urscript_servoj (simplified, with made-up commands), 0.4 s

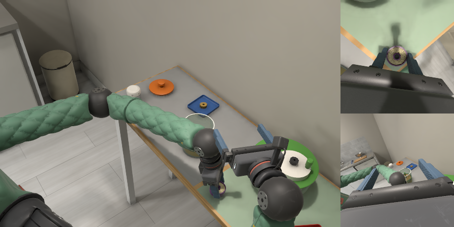R joints 17 58 45 121 -64 75 -7, 509 -541 1232, 66 74 -8, 74 -67 -7, 110. L joints 83 -17 -77 84 -105 90 23, 558 -494 896, 7 -26 -96, -97 -26 0, 53. Torso joints 490. Base. Camera -65 -724 1837, 60 41 -68, 57 -82 0
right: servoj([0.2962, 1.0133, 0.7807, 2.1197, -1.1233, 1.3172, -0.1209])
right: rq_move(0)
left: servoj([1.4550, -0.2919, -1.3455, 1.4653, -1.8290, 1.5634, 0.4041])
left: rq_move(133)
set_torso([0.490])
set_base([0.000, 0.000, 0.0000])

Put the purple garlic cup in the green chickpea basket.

right: servoj([0.2991, 1.0174, 0.7782, 2.1183, -1.1222, 1.3154, -0.1190])
left: servoj([1.5474, -0.2698, -1.2583, 1.4579, -1.7615, 1.6406, 0.4529])
left: rq_move(146)
set_torso([0.488])
set_base([0.000, 0.000, -0.0003])
